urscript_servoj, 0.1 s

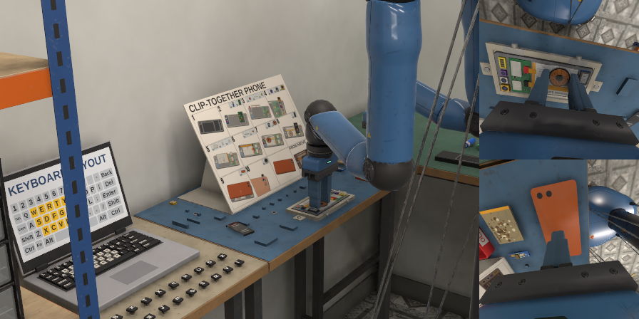R joints 11 -15 122 0 -107 -101, 332 -264 60, 0 0 -100, -100 1 0, 0. L joints -32 -9 111 0 -102 32, 332 56 27, 0 0 -100, 0 100 0, 35. Torso joints 771. Base. Camera -528 1428 706, 60 -73 -33, -78 -62 -3
servoj([0.1891, -0.2586, 2.1274, -0.0012, -1.8712, -1.7544]) # right
rq_move(255) # right
servoj([-0.5654, -0.1565, 1.9325, 0.0003, -1.7766, 0.5613]) # left
rq_move(161) # left
set_torso([0.771])
set_base([0.000, 0.000, 0.0000])

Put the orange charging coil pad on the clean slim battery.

servoj([-0.5657, -0.1583, 1.9310, 0.0002, -1.7729, 0.5673]) # left
rq_move(120) # left
